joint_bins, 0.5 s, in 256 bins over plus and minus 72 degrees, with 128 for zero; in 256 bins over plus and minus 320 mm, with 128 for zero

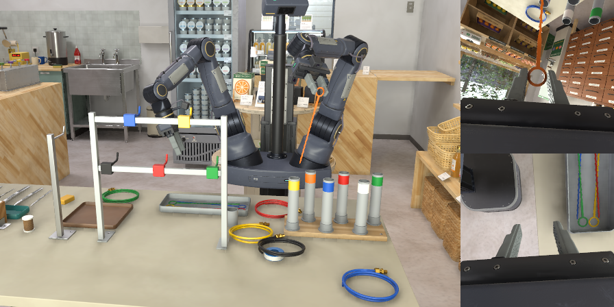R joints -7 15 -37 93 11 76 57, 404 -339 164, -1 37 -93, 100 2 0, 48. L joints -21 16 19 82 -71 69 83, 562 144 413, 78 29 -56, -47 86 -21, 29. Torso joints 442. Base. Camera 2078 69 632, -95 -13 -27, -13 99 0

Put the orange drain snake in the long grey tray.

128 128 128 128 128 128 128 111 131 147 136 107 161 146 152 50 128 128 128 128
